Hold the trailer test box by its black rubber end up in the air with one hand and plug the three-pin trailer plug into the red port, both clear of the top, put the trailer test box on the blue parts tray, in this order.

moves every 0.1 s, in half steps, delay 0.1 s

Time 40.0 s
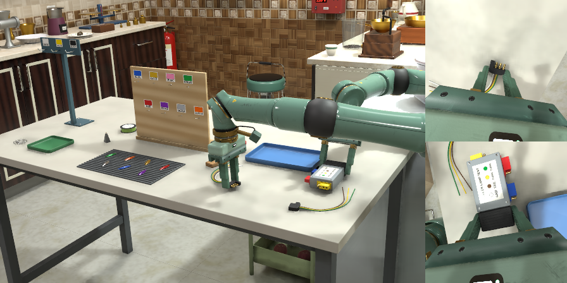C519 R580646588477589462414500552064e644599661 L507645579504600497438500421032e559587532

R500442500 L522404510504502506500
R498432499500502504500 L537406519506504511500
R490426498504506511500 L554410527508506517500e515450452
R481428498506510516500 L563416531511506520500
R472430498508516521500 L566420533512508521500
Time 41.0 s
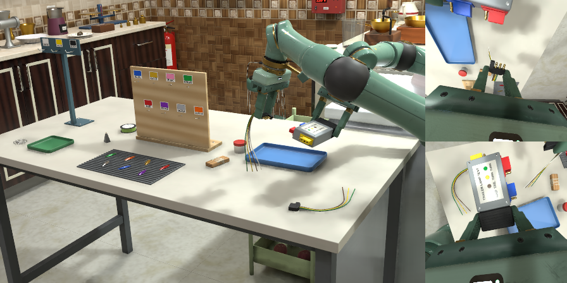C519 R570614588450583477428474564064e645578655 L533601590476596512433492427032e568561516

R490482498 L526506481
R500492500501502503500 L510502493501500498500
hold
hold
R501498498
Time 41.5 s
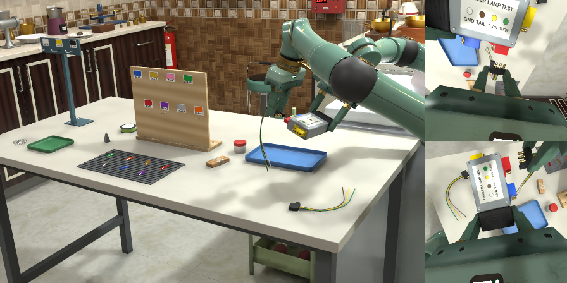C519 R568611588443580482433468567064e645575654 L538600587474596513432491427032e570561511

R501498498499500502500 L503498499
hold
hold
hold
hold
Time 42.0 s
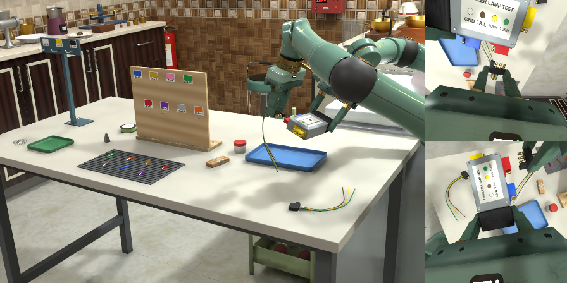C519 R568611588443580481433468567064e645575654 L539600587474596513432491427032e570561511

hold
hold
hold
hold
hold
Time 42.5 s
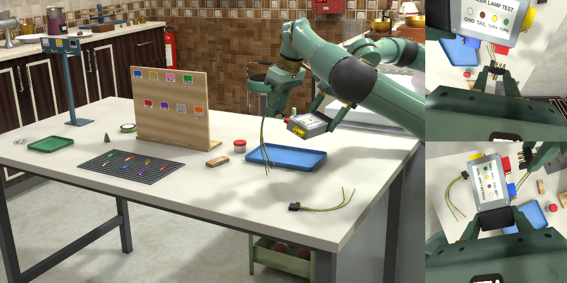C519 R568611588443580482433468567064e645575654 L538600587474596513432491427032e570561511

hold
hold
hold
hold
hold
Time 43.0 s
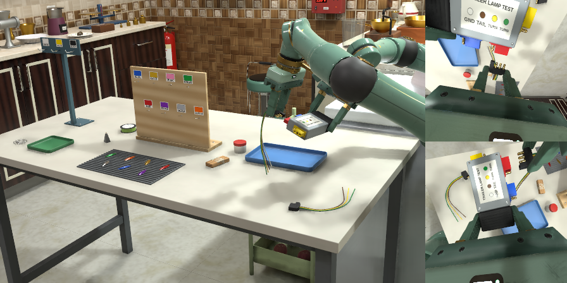C519 R568611588443580482433468567064e645575654 L538600587474596513432491427032e570561511

hold
hold
hold
hold
hold
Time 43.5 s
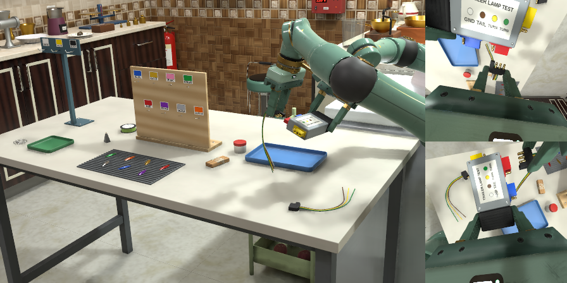C519 R568611588443580482433468567064e645575654 L538600587474596513432491427032e570561511

hold
hold
hold
hold
hold
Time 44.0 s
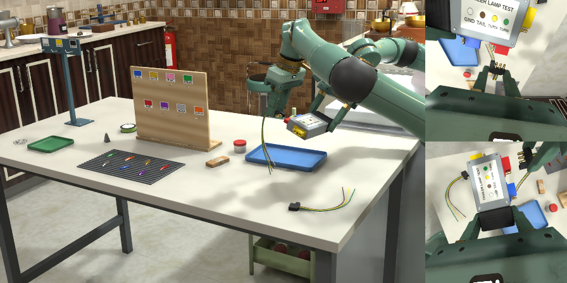C519 R568611588443580482433468567064e645575654 L538600587474596513432491427032e570561511

hold
hold
L511502496
L520504496
R503496499 L518502495
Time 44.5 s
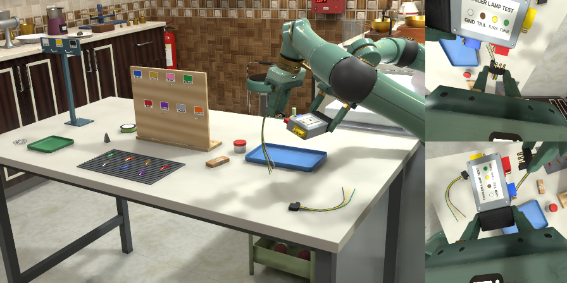C519 R568611588443580481433468567064e645575654 L539601587474596513432491427032e570561510

L514502493498498499500
hold
hold
hold
L504500495
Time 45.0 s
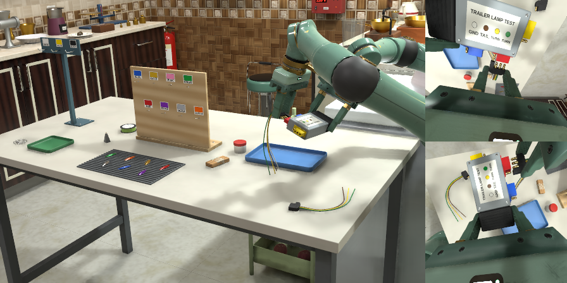C519 R568611588443580482433468567064e645575654 L542602586474596512433491427032e570560509

L510500493
L510500493
L506500496
R499498502499502502500 L506500496
R497496503499504502500 L506500496
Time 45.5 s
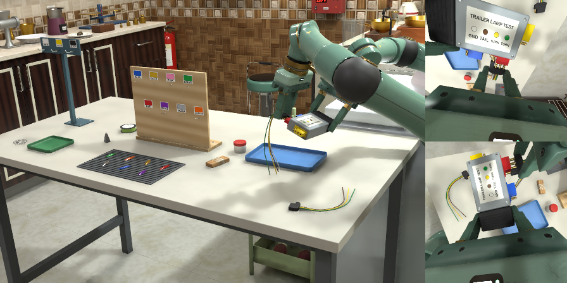C519 R568611588443580481432468566064e645575654 L543602585474596512433491427032e571560508

L507500494
R495494506499506502500 L509500495
hold
hold
hold
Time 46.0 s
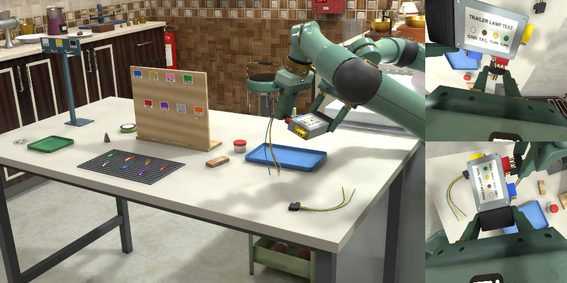C519 R568611588444580481432468566064e645575654 L543602584473595513433491427032e571561507

R491494509499512506500 L510502493497500497500
R488492512499516506500 L513504491495500496500
R486490516499518506500 L514504489495500496500
R483488519498522508500 L517506488496498494500
R482488520497524507500 L516506490496494494500
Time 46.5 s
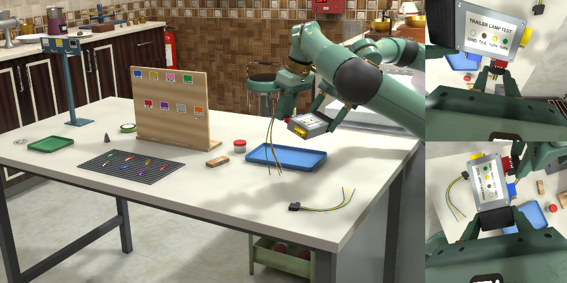C519 R568611588442580482433467566064e645575654 L544602583474596512432491427032e571560506

R482488520497524507500 L515506491497492492500
L514508493
L514508493499496493500
L514508493495504496500e496506498
R483486519496522509500 L516508494493514497500e496508500
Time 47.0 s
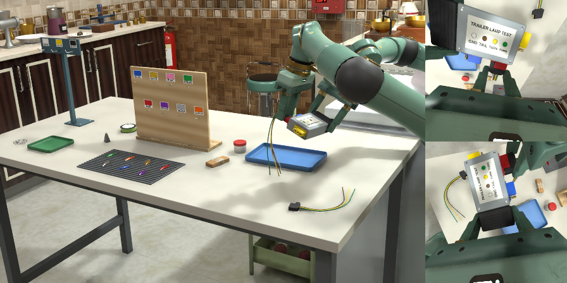C519 R567611588442580483434467568064e645575653 L544602583474596512435491424032e571560506

L516508494494514495500e497504501
Le499500502
L515508491497496492500
L515508491500486491500
L515508491500486491500
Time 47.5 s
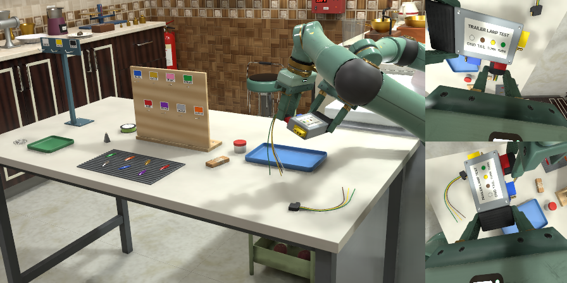C519 R568611588442580484435467568064e645575653 L545602583473596512432490428032e571561505

hold
L516508494496504494500
R481486518495524511500 L516508494494512495500
L516508494492512494500
hold
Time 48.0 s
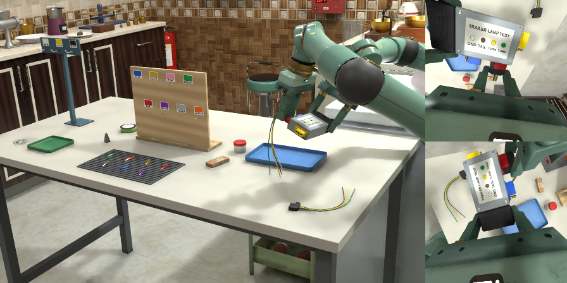C519 R568611588442580484435467568065e645575653 L545602582473596512433490427032e571560505

L516508494497498492500
L514508493500492491500
hold
L515508496497498492500
R487488514497516507500 L512506497499500493500e495508502
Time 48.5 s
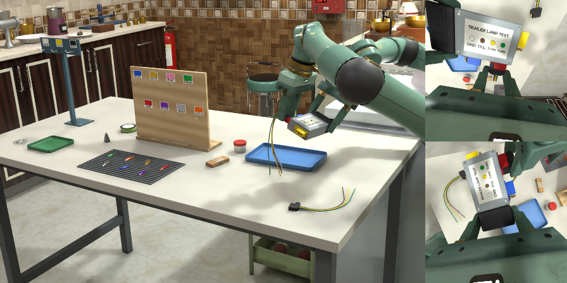C519 R567611588443580484435467568065e645575653 L545602582473596511433490427032e571560505

R492490507496510505500 L509506500500500496500
R497492503497504503500 L506504501
R501492498497500503500 L504502502501500498500
R502494495498494504500 L503500503502500501500
R503496493499490502500 L500500504504500502500
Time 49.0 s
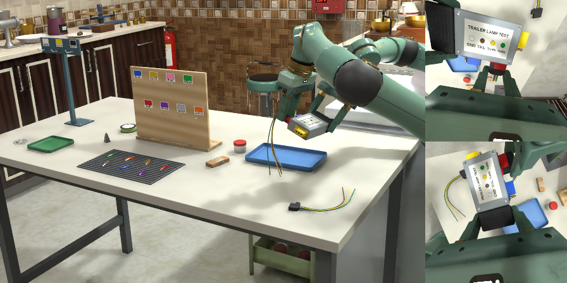C519 R568611589444581483434468568065e645575654 L545603582474596512432490427032e571561505

R503498493
R504498491500494500500 L501498503501500503500
hold
hold
hold
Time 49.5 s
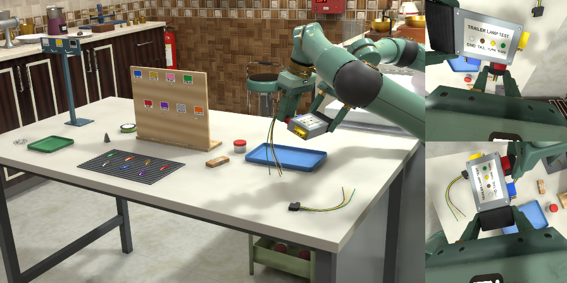C519 R568611588443580481432468566064e645576654 L545603583474596513432491428032e571562505

R503498497500498500500 L502498501502500501522
R503498499500500500500 L502498501500500500500
hold
R502496501 L501496498
L503486499
R503496499499500502500 L504472500
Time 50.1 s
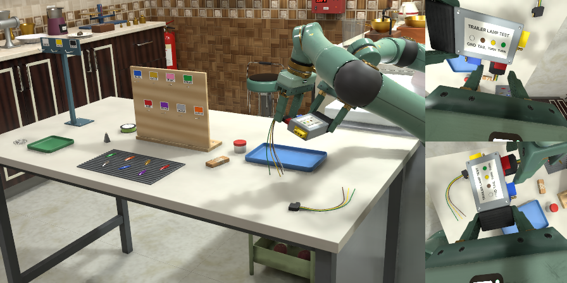C519 R568611588444580481432468566064e645575654 L545603583474596513432491428054e571561505

L505454502502500501500
L501440507504502500500
L486432520513508495500e502490514
R501498503 L472432533523512493500e492504518
R498496514496510498500 L464446536526512492500
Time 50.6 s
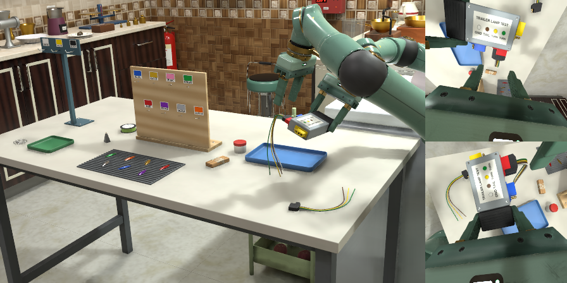C519 R568611588443580481432468566064e645575654 L544590585476595518430495429054e573557507

R497494531493522497500 L466462531523512493500
R497490549489534495500 L481480518
R498488563485542493500 L495492506504502500500
R497486569485546493500
R494488570486548492500
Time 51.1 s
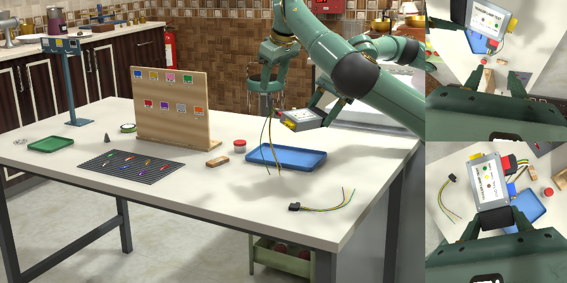C519 R567610599443582488449477583064e647575658 L538581592483593534424510435054e571559511

R495488568486548492500
R497488569485546493500
R497488569485546493500
R497490569486546492500
R496496566486548492500
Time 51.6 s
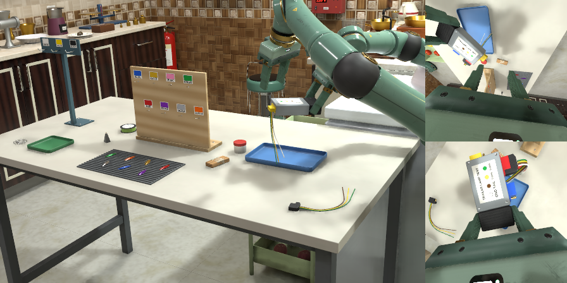C519 R565607618448586501490492599064e650572661 L537581592483593534424510435054e571559511

R494510557485546493500
R492544527491534496500
R492576498495522496500
R490590478498510499500e474554495
R491588467
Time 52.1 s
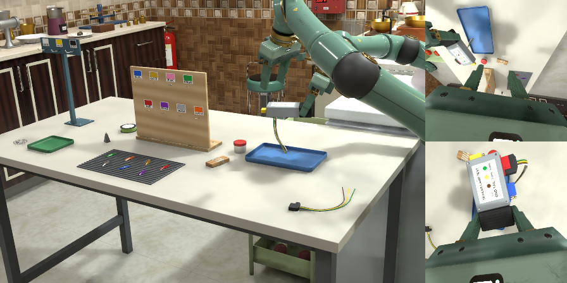C519 R563617629457590510526502597064e649576661 L537581592483593534424510435054e571559511

R494572469 L503498499
R497550477
R500526487500500500500
hold
hold
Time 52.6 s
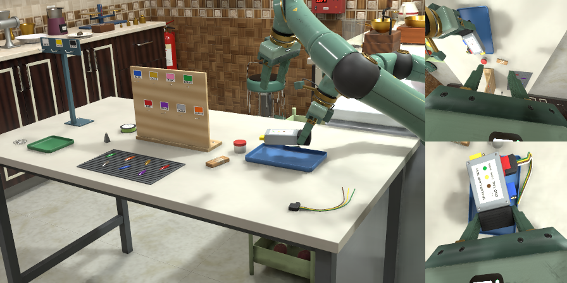C519 R561634623457590510527503596064e644587659 L537581592483593534424510435054e571559511

hold
hold
hold
R498510495502500501500
R494526489
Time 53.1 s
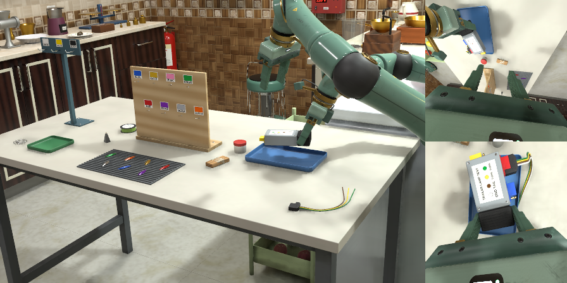C519 R561634623457590509527503596064e644587659 L537581592483593534424510435054e571559511

R493538486503500503500
R494540489
R498534495
R501526498
R501516498
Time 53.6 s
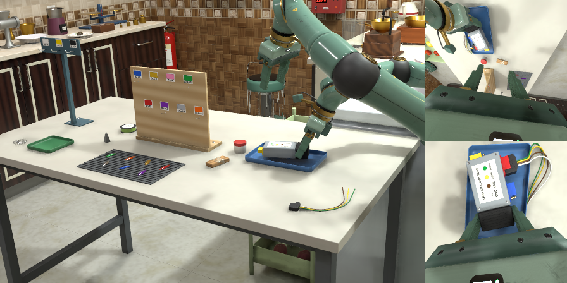C519 R560644620456589511527501596064e642592657 L537581592483593534424510435054e571559511

R501510498
R501504498
R502500501
hold
hold
R500500500500500500514
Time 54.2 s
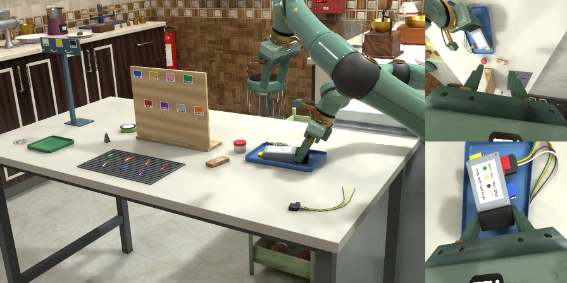C519 R560647620456589511526501596064e642594657 L538581592483593534424510435054e571559511

R500498500
R501496498
R503494499
R505486498
R508474497
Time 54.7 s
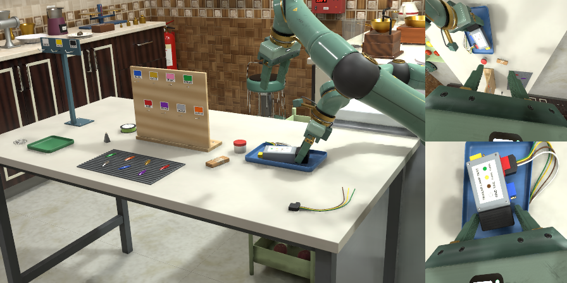C519 R560646620456589511526501596078e642594657 L538581592483593534424510435054e571559511

R512458497
R516442494
R520424494
R522412495
R520406494
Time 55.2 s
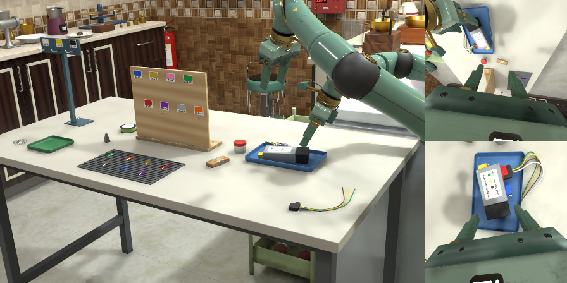C519 R564631619456589511526501596078e644586658 L537581592483593534424510435054e571559511

R519410493
R514424493
R511444496
R507468499
hold
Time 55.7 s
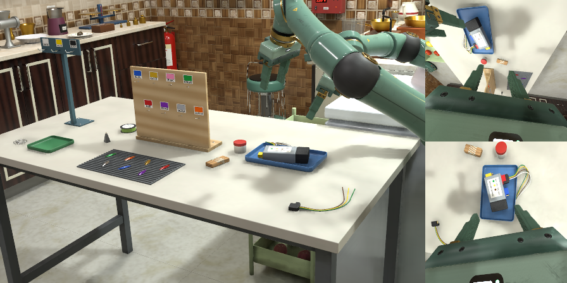C519 R567611618456589511526501596078e648573657 L538581592483593534424510435054e571559511

hold
hold
hold
hold
hold
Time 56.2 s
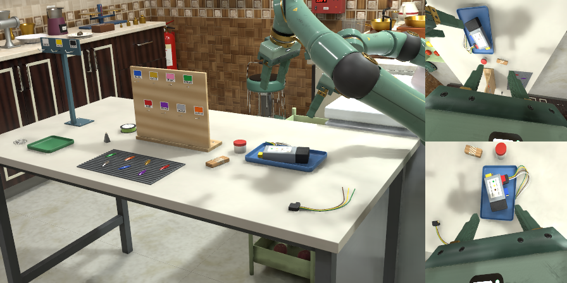C519 R568611618456589511527501596078e648572657 L538581592483593534424510435054e571559511

hold
R501498498
hold
hold
hold
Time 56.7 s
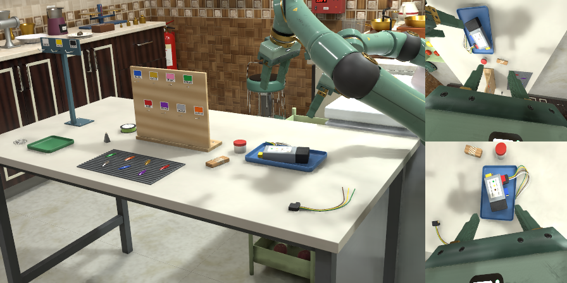C519 R567611618456589511527501596078e648572657 L538581592483593534424510435054e571559511

done
